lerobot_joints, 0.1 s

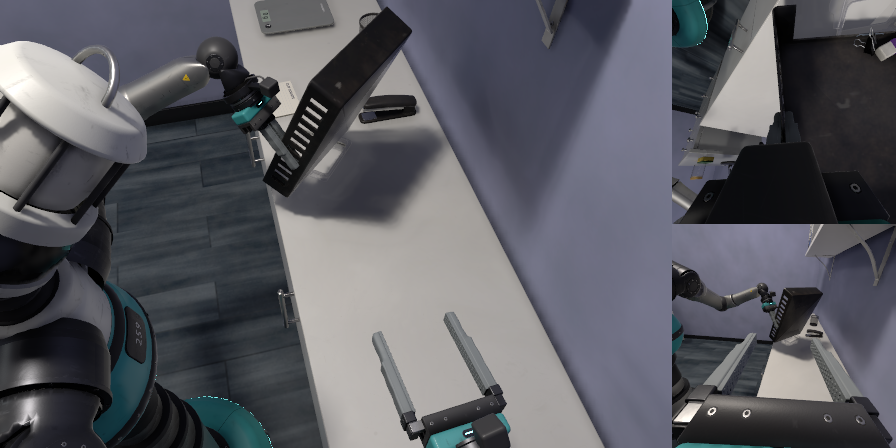R joints 39 35 -9 92 -57 88 -52, 409 -92 367, -7 99 -9, 100 7 -5, 80. L joints -22 58 40 112 -90 84 -40, 341 367 197, 45 -41 -79, 69 73 1, 3. Torso joints 212. Camera 256 -328 946, 14 57 -81, 97 -24 0
{"right_j1.pos": 38.5, "right_j2.pos": 34.8, "right_j3.pos": -8.8, "right_j4.pos": 91.9, "right_j5.pos": -56.9, "right_j6.pos": 88.2, "right_j7.pos": -52.0, "right_grip.pos": 100, "left_j1.pos": -22.5, "left_j2.pos": 57.6, "left_j3.pos": 40.2, "left_j4.pos": 112.1, "left_j5.pos": -89.5, "left_j6.pos": 83.8, "left_j7.pos": -39.9, "left_grip.pos": 4, "t1.pos": 212.3}

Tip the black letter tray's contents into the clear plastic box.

{"right_j1.pos": 38.5, "right_j2.pos": 34.8, "right_j3.pos": -8.8, "right_j4.pos": 91.9, "right_j5.pos": -56.9, "right_j6.pos": 88.2, "right_j7.pos": -52.0, "right_grip.pos": 100, "left_j1.pos": -22.9, "left_j2.pos": 56.9, "left_j3.pos": 41.1, "left_j4.pos": 112.9, "left_j5.pos": -89.9, "left_j6.pos": 83.6, "left_j7.pos": -40.3, "left_grip.pos": 0, "t1.pos": 212.4}
